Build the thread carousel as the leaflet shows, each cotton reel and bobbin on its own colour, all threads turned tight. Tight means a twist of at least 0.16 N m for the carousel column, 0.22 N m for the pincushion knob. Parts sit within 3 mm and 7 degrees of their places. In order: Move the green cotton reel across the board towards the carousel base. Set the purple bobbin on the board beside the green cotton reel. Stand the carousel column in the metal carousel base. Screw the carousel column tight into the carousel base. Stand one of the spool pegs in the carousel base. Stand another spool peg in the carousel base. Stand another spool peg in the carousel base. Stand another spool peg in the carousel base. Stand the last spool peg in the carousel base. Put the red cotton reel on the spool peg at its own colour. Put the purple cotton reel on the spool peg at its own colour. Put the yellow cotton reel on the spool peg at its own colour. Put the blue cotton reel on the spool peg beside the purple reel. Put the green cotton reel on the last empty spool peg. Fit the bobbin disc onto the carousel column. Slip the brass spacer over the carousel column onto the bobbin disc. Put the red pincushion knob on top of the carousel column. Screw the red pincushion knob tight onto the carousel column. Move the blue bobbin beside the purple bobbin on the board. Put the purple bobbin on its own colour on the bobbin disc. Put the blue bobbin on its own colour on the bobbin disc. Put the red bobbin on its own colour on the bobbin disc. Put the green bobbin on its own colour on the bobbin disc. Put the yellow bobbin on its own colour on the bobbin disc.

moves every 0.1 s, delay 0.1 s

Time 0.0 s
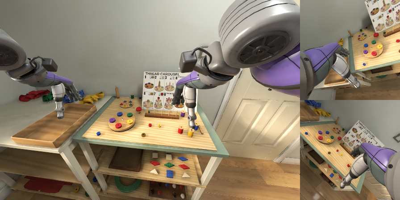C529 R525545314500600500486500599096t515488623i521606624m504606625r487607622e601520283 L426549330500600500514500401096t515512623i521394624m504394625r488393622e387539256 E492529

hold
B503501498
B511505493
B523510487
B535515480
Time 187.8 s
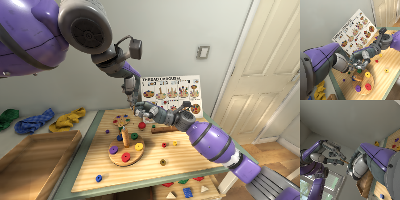C529 R484550323426471439438495578000t518538606i519554607m507544564r490542557e582585278 L486542324500600499472499404000t515462625i516444626m506456574r490460566e410505271 E492529

Lt500493498i501505498m500500497r500500497
hold
hold
Rt500502499i500499500
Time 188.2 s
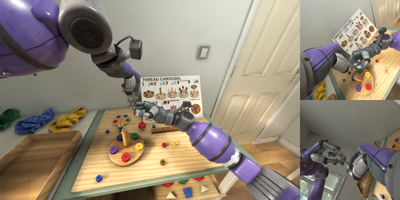C529 R484550323426471439438495578000t518538606i519554607m507544564r490542557e582585278 L486542324500600499472499404000t515461625i516444626m506456571r490460563e410505271 E492529

Rt500500499i500500501
Rt500499500i500501500
Rt500498500i500502499
Rt500497500i500503499
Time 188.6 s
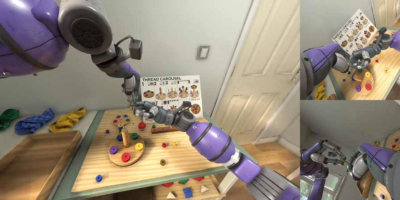C529 R484550323426471439438495578000t518537606i519555607m507544564r490542557e582585278 L486542324500600499472499404000t514461625i516444626m506456571r490460563e410505271 E492529

Rt500494500i499506500m500499503r500499503
Rt499491502i498510501m500500506r500499505
Ri499508501m500499507r500499506
Rt499496500m499500506r500499505 Lt502495499m500500499
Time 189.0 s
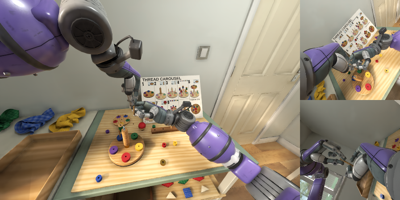C529 R484550323426471439438495578011t517529607i517565608m507543570r490541562e582585278 L486542324500600499472499404000t514461625i516444626m506456571r490460563e410505271 E492529

Rm499500504r500499504
R501500501
R502501502
R505502504m500500501e496506498
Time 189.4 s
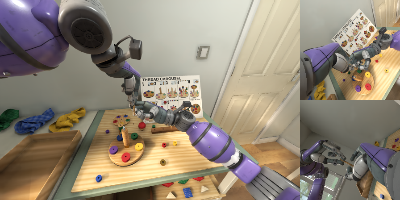C529 R485550323426471439438495578012t517528606i518566608m506543573r490540566e582585278 L486542324500600499472499404000t515461625i516444626m506456570r490460563e410505271 E492529

R509504507e494509496
R513507511e493509496
R517508514e495505498 L500500500
R519509515
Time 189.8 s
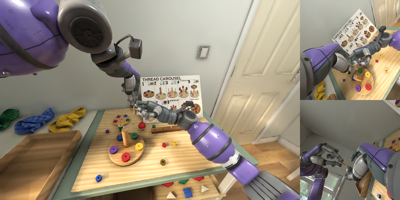C529 R490553327426471440438495578012t517528606i518566608m506543574r490540566e580588277 L486542324500600499472499404000t515461625i516444626m506456570r490460563e410505271 E492529

R518508515
R518506512501500498500
R519502508504501495500
R524499505508503489500
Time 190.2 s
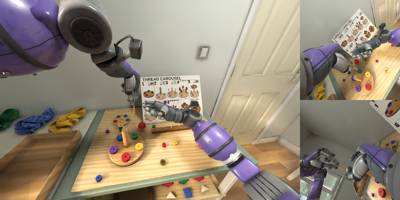C529 R498555332425475439438495579012t517528606i518566608m506543574r490540566e582587277 L486542324500600499472499404000t515461625i516444626m506456570r490460563e410505271 E492529

R531498505513505482500
R537497506516506478500
R541497506516506476500
R544497507516506475500
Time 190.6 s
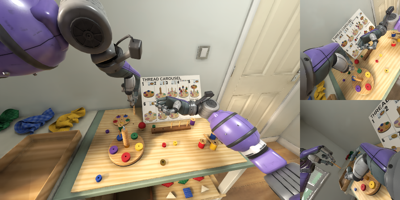C529 R512556335418511444444496583012t517528606i518566608m506543574r490540566e596574276 L486542324500600499472499404000t515461625i516444626m506456570r490460563e410505271 E492529

R543497506515506475500
R544496507515506474500
R543497506515506474500e524465491
R543497506515506474500e521467490
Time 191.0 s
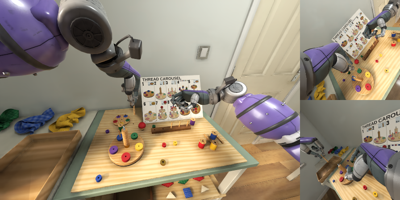C529 R531556338425551458450497587012t517528606i518566608m506543574r490540566e607560273 L486542324500600499472499404000t515461625i516444626m506456570r490460563e410505271 E492529

R542498506513506474500
R541498506512506474500
R541499506512506473500
R540499506512506472500
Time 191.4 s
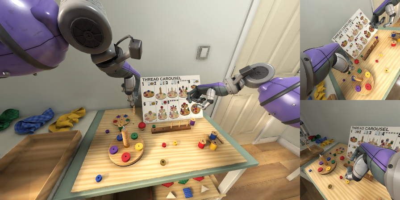C529 R549557341448582477457499590012t517528606i518566608m506543574r490540566e613550269 L486542324500600499472499404000t515461625i516444626m506456570r490460563e410505271 E492529

R539499505511506472500
R534499505511506473500
R527499504510506473500e504487496
R519500503508505476500e502488499
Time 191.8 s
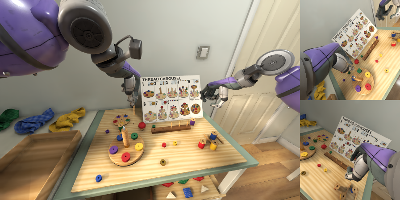C529 R565557344483598494466500594012t517528606i518566608m506543574r490540566e616544266 L486542324500600499472499404000t515461625i516444626m506456570r490460563e410505271 E492529

R513500502506503483500e500493501
R507501501503502490500
hold
R500500500
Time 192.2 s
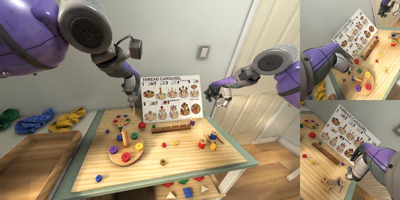C529 R570557344500600500469500595012t517528606i518566608m506543574r490540566e616542266 L486542324500600499472499404000t515461625i516444626m506456570r490460563e410505271 E492529

hold
hold
L500503501500498500500
L499507503500496500500
L497516507500494500500
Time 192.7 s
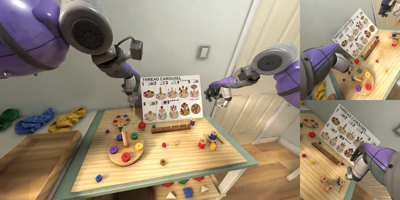C529 R570557344500600500469500595012t517528606i518566608m506543574r490540566e616542267 L486542324500600499473499404000t515461625i516444626m506456570r490460563e410505271 E492529

L496524511500491500500
L494535517500490500500e502511507
L493543521501490500500
L491550524501490500500
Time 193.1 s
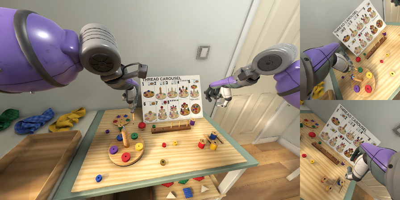C529 R570557344500600500469500595012t517528606i518566608m506543574r490540566e616542267 L483557331500600500488500401000t515461625i516444626m506456570r490460563e411511275 E492529

L491552525500490500500
L491553525500489500500e508526513
L492548523501489500500e509521511
L494541518501490500500
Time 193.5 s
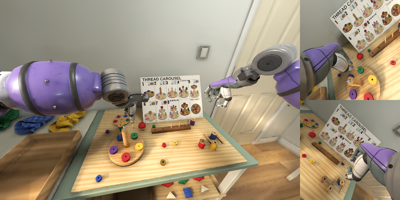C529 R570557344500600500469500595012t517528606i518566608m506543574r490540566e616542267 L479578341500600499503499400000t515461625i516444626m506456570r490460563e414521280 E492529

L496531511501491500500
L498522505501492500500
L499513501500495500500
L500506500500498500500
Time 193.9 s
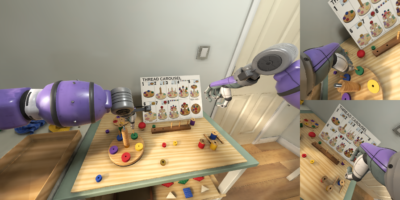C529 R570557344500600500469500595012t517528606i518566608m506543574r490540566e616542267 L478588344500600500514500401000t515461625i516444626m506456570r490460563e417527282 E492529

hold
hold
hold
L501500499502500501500
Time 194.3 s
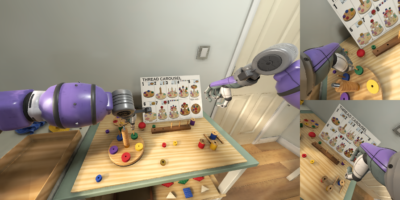C529 R570557344500600500469500595012t517528606i518566608m506543574r490540566e616542267 L478589344500600500514500401000t515461625i516444626m506456570r490460563e417527282 E492529

L502501498504500501500
L502503498
L501504499
L500503500500499501500
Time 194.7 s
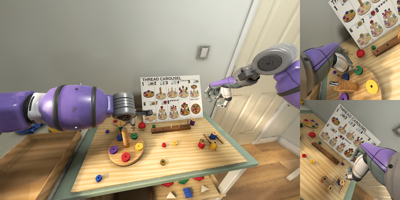C529 R570557344500600500469500595012t517528606i518566608m506543574r490540566e616542267 L479590344499600503514503401000t515461625i516444626m506456570r490460563e417528282 E492529

hold
L500500500500500500500
hold
hold
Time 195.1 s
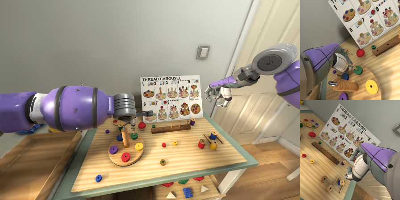C529 R570557344500600500469500595012t517528606i518566608m506543574r490540566e616542267 L479590344499600503515503401000t515461625i516444626m506456570r490460563e417528283 E492529

L500501500
L500502500t500494498i500505499
L500502500
L500502500
L500502499
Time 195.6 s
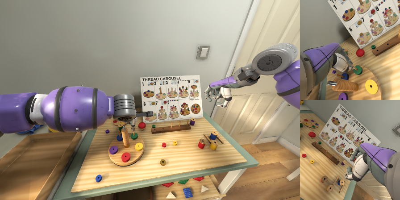C529 R570557344500600500469500595012t517528606i518566608m506543574r490540566e616542267 L479591344499600503515504401000t515461625i516444626m506456570r490460563e417528283 E492529

hold
hold
hold
L500498499502500499500
